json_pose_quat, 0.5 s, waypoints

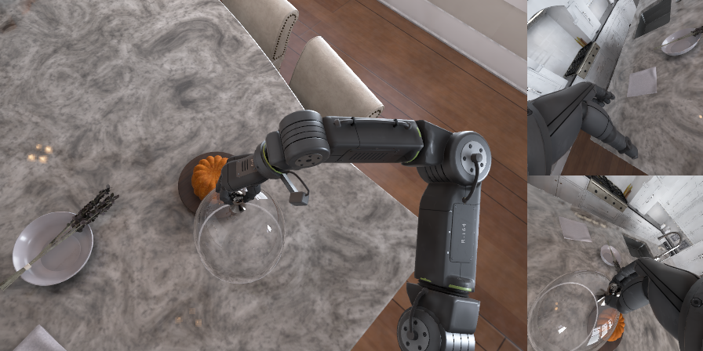R 412 -449 352, 0 1 -100, 100 3 0, 13, tips 13 29 104, 18 55 105, 3 53 106, -10 49 102, -23 51 92. L 525 -35 358, 0 0 -100, -100 0 0, 81, tips 13 10 103, 18 -89 104, 3 -90 105, -11 -90 102, -24 -88 86. Camera 407 -148 1009, -5 -47 -88, -100 0 6
{"right": {"position": [0.412, -0.449, 0.352], "rotation": [0.006, -0.696, -0.718, -0.004], "gripper": 0.013, "thumb": [0.013, 0.029, 0.104], "index": [0.018, 0.055, 0.105], "middle": [0.003, 0.053, 0.106], "ring": [-0.010, 0.049, 0.102], "little": [-0.023, 0.051, 0.092]}, "left": {"position": [0.525, -0.035, 0.358], "rotation": [0.000, 0.707, -0.707, -0.001], "gripper": 0.081, "thumb": [0.013, 0.010, 0.103], "index": [0.018, -0.089, 0.104], "middle": [0.003, -0.090, 0.105], "ring": [-0.011, -0.090, 0.102], "little": [-0.024, -0.088, 0.086]}}

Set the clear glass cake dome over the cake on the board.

{"right": {"position": [0.480, -0.651, 0.362], "rotation": [0.000, -0.824, -0.567, -0.003], "gripper": 0.000, "thumb": [0.014, 0.045, 0.098], "index": [0.017, 0.043, 0.101], "middle": [0.004, 0.045, 0.102]}}
